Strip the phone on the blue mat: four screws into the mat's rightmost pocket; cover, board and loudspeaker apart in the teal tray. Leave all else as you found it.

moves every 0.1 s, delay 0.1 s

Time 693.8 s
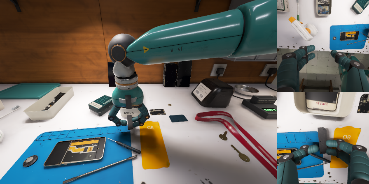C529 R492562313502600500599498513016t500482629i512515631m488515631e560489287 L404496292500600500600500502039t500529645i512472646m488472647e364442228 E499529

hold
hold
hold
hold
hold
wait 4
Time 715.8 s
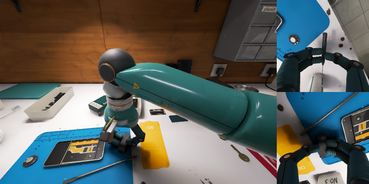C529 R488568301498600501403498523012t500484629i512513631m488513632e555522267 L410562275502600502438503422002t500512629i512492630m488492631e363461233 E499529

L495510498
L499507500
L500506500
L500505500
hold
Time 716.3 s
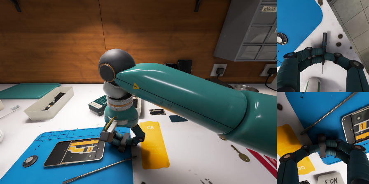C529 R488568301498600501403498523012t500484629i512513631m488513632e555522267 L407568274501600502436502423002t500512629i512492630m488492631e363463233 E499529

hold
hold
R500501500
R500502500
R500503500
R500503500
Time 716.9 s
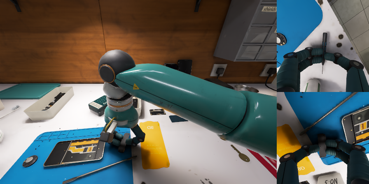C529 R488569301498600501403498523012t500484629i512513631m488513632e555522267 L407569274501600502436502423002t500512629i512492630m488492631e363463233 E499529

R500502500
R500500500
hold
hold
hold
hold
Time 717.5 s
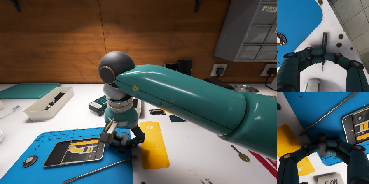C529 R488569301498600501403498523012t500484630i512513631m488513632e555522266 L407569274501600502436502423002t500512629i512492630m488492631e363463233 E499529

hold
R500496500
R499493501
R493494507501500500500t500503499m500496498
R485497514503500499500
R482498518504500499500
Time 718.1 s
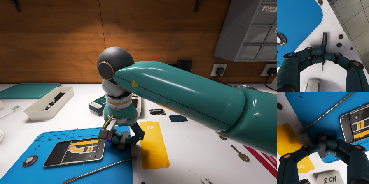C529 R487567302498600502403498523012t500484630i512513631m488513632e554521268 L407568274501600502436502423002t500512629i512492630m488492631e363463233 E499529

R482498517503500499500
R485500511502500500500
R488502505
R493503502
R497502501
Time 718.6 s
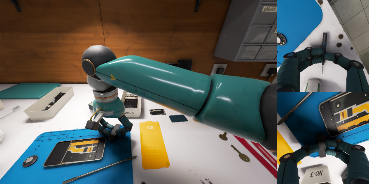C529 R478567309499600506403498523012t500483630i512513631m488512631e544516270 L407569274501600502436502423002t500512629i512492630m488492631e363463233 E499529

R500502500
R501501500
hold
hold
R500501499
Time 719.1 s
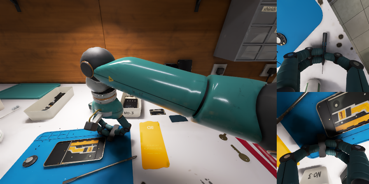C529 R477568309499600506403498523012t500483630i512513631m488512631e544516270 L407569274501600502436502423002t500512629i512492630m488492631e363463233 E499529

R500502499
R502502499
R504501499
R505500499
R504500499
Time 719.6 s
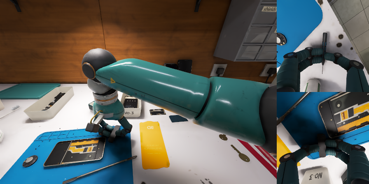C529 R479568309499600506403498523012t500483630i512513631m488512631e545517270 L407569274501600502436502423002t500512629i512492630m488492631e363463233 E499529

R504500499
R504500499
R504500499
R504500499
R505500499
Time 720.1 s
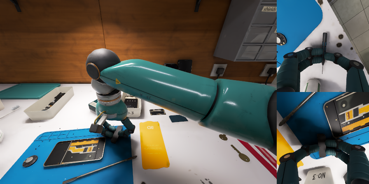C529 R481568308499600506403498523012t500483630i512513631m488512631e547517270 L407569274501600502436502423002t500512629i512492630m488492631e363463233 E499529

R505500499
R505500499
R504500499
R501500499
R498500500
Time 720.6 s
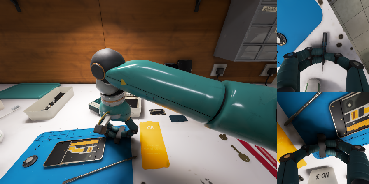C529 R483568308499600506403498523012t500483630i512513631m488512631e550518269 L407569274501600502436502423002t500512629i512492630m488492631e363463233 E499529

hold
hold
hold
R501500500500498500500
R502500499500496500500
R502500499500494500500
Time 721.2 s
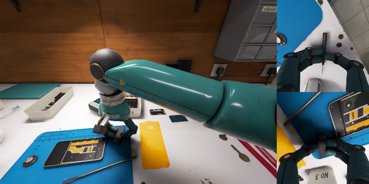C529 R483568308499600506402498522012t500483630i512513631m488512631e549518269 L407569274501600502436502423002t500512629i512492630m488492631e363463233 E499529

R502501499500494500500
R502500500500493500500
R502500500500493500500
R503500500500495500500
R503500499
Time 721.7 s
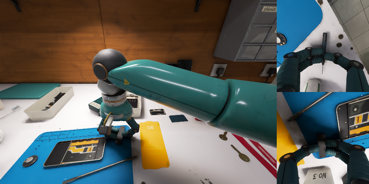C529 R484568308498600506401498510012t500483630i512513631m488512631e551518270 L407569274501600502436502423002t500512629i512492630m488492631e363463233 E499529

R503500499500499500500
R504500500500498500500
R504500500
R503500500500498500500
R503500500
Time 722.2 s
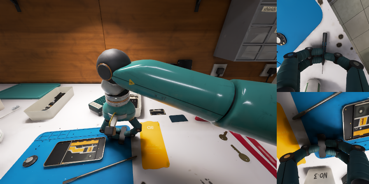C529 R486568307498600506400498506012t500483630i512513631m488512631e554518270 L407569274501600502436502423002t500512629i512492630m488492631e363463233 E499529

R503500500500498500500
R499500500
R495500500
R495498500
R496496500t500504497m500497498
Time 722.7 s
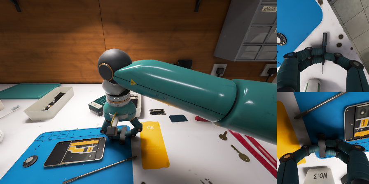C529 R486568307498600506400498503012t500483630i512513631m488512631e554518270 L407569274501600502436502423002t500512629i512492630m488492631e363463233 E499529

hold
hold
hold
R500501491498496500500
R501501481496493499500
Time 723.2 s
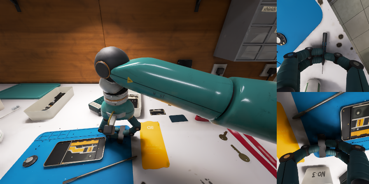C529 R485567307498600506400498503012t500483630i512513631m488513631e553517271 L407569274501600502436502423002t500512629i512492630m488492631e363463233 E499529

R501501478496491499500
R501501480496491500500
R501503487
R501504495499498500500
hold
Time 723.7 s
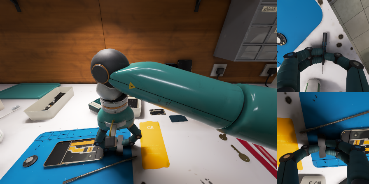C529 R485568298498600500400498490012t500483630i512513631m488513631e555520269 L407569274501600502436502423002t500512629i512492630m488492631e363463233 E499529

hold
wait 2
R500501501
R500502500
R500502500
R500503500
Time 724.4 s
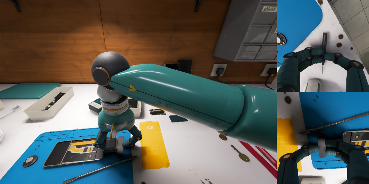C529 R485569298498600500401498490012t500483630i512513631m488513631e555520269 L407569274501600502436502423002t500512629i512492630m488492631e363463233 E499529

R500500500
hold
hold
hold
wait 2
Rt500503499i500499500m500498499
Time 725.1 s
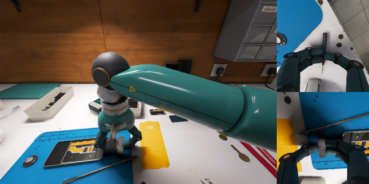C529 R485569298498600500401498490012t500483629i512513631m488513631e555520269 L407569274501600502436502423002t500512629i512492630m488492631e363463233 E499529

Rt500501500m500499500
Rt500499500i500501500m500501500
Rt500497500i500503500m500503500
Rt500496500i500504500m500504500
Rt500492500i500510500m500510500
Rt500495500
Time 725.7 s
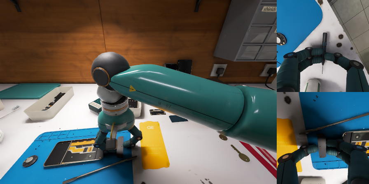C529 R485569298498600500401498490018t500480630i512516631m488516631e555520269 L407569274501600502436502423002t500512629i512492630m488492631e363463233 E499529

hold
hold
hold
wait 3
R500499500
R500498501
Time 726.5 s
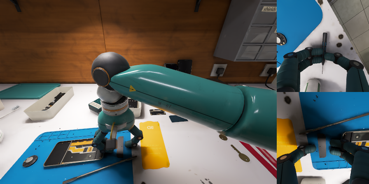C529 R485569298498600500401498490030t500476630i512523631m488523631e555520269 L407569274501600502436502423002t500512629i512492630m488492631e363463233 E499529

R501498504
R501500506
R501500507
R500500506
R500500504
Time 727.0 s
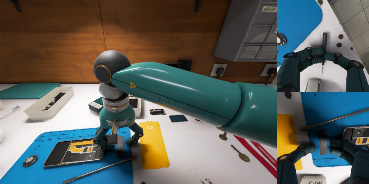C529 R486568300498600499401498490030t500476630i512523631m488523631e555519270 L407569274501600502436502423002t500512629i512492630m488492631e363463233 E499529

hold
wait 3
R500502500
hold
R500502500
R500502500
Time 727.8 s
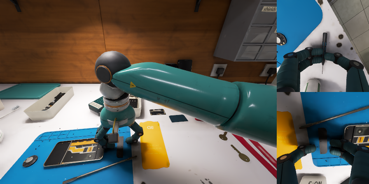C529 R486569301498600499401498490030t500476630i512523631m488523631e554519270 L407569274501600502436502423002t500512629i512492630m488492631e363463233 E499529

R500503500
R500500500
hold
hold
hold
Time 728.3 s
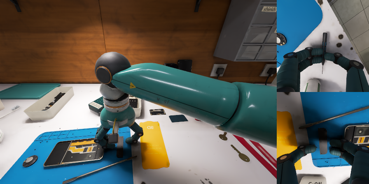C529 R486569301498600499401498490030t500476629i512523631m488523631e554519270 L407569274501600502436502423002t500512629i512492630m488492631e363463233 E499529

hold
hold
hold
hold
hold
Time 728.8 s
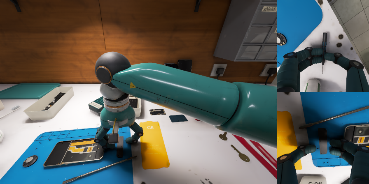C529 R486569301498600500401498490030t500476629i512523631m488523631e554519270 L407569274501600502436502423002t500512629i512492630m488492631e363463233 E499529

hold
hold
hold
hold
hold
